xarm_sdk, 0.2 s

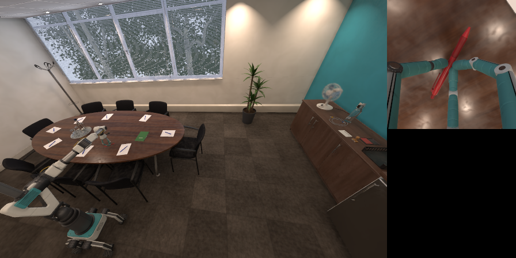R 19 -851 54, 0 0 -100, -41 91 0, 5, tips 0 -13 199, 6 5 197, -3 5 199. Base. Camera -1393 337 1298, 11 -77 -63, -99 -7 -9
arm.set_servo_cartesian([19.2, -850.6, 54.3, 179.8, 0.0, -155.9])
arm.set_gripper_position(23)
arm.move_thumb(0.0, -12.9, 198.7)
arm.move_index(6.2, 4.6, 197.2)
arm.move_middle(-2.6, 5.1, 198.5)
base.move(0.0, 0.0, 0.0)

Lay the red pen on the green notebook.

arm.set_servo_cartesian([19.2, -850.7, 53.9, 179.8, 0.2, -155.9])
arm.set_gripper_position(0)
arm.move_thumb(0.0, 0.9, 193.9)
arm.move_index(-4.5, -3.2, 192.2)
arm.move_middle(10.6, -6.9, 191.5)
base.move(-38.1, -7.8, 0.0)
